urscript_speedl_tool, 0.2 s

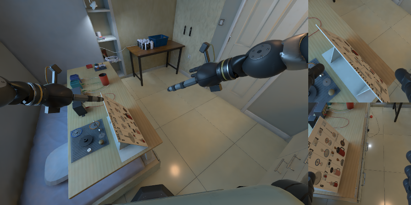R 123 240 360, -51 63 59, 76 0 65, 126, tips 0 -75 145, 23 74 147, 0 74 147, -23 74 147. L -280 292 316, 25 70 67, 96 -10 -25, 104, tips 0 62 146, 23 -102 129, 0 -59 147, -23 -102 129. Base. Camera 739, 0 71 70, 100 0 0

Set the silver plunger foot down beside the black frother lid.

speedl(in_tool([0.001, -0.003, 0.000, 0.00, 0.00, 0.00]), a=5) # right
rq_move(0) # right
set_thumb([0.000, 0.000, 0.000]) # right
set_index([0.000, 0.000, 0.000]) # right
set_middle([0.000, 0.000, 0.000]) # right
set_ring([0.000, 0.000, 0.000]) # right
speedl(in_tool([-0.136, -0.171, 0.066, 0.38, -0.25, -0.45]), a=5) # left
rq_move(76) # left
set_thumb([0.000, -0.014, 0.001]) # left
set_index([0.000, 0.000, 0.000]) # left
set_middle([0.000, 0.037, 0.000]) # left
set_ring([0.000, 0.000, 0.000]) # left
set_base([0.000, 0.000, 0.00])
